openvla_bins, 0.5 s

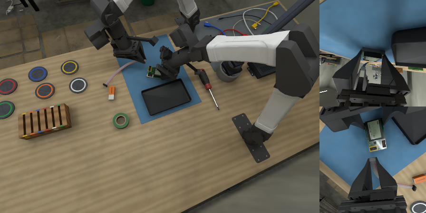R -68 -198 685, 26 41 88, -18 91 -37, 16. L 21 -148 722, -68 15 71, -17 92 -35, 54. Camera 1438, 8 -35 -93

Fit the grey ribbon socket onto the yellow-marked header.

147 138 139 134 132 121 21 128 128 128 128 128 128 169
